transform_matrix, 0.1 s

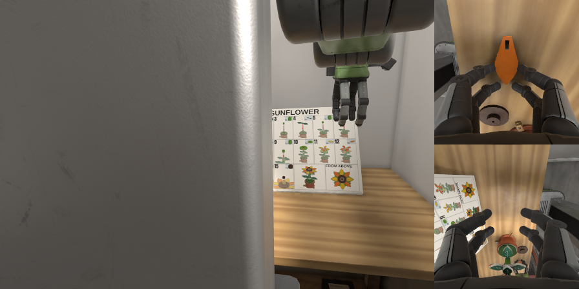R 472 -288 278, 0 0 -100, -100 1 0, 49, tips 18 -33 147, 18 32 147, -18 32 146, -18 -32 147. L 382 262 19, 0 0 -100, 99 11 0, 35, tips 19 25 146, 18 -26 146, -18 -18 144, -18 18 144. Base. Camera -217 -128 402, 94 24 -26, 23 -97 -7
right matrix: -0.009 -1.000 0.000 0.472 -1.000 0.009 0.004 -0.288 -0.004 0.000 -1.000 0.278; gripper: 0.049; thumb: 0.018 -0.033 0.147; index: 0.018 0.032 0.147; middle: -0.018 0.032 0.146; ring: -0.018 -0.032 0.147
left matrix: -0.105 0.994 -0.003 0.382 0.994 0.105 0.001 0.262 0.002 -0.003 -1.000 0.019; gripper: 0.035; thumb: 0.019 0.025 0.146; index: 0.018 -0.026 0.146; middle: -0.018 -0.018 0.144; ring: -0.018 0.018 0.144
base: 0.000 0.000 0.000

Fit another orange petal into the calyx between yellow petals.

right index: 0.018 0.033 0.147
left matrix: -0.106 0.994 -0.002 0.382 0.994 0.106 0.000 0.262 0.001 -0.002 -1.000 0.044; gripper: 0.020; thumb: 0.019 0.017 0.144; index: 0.018 -0.015 0.143; middle: -0.018 -0.016 0.144; ring: -0.018 0.015 0.144
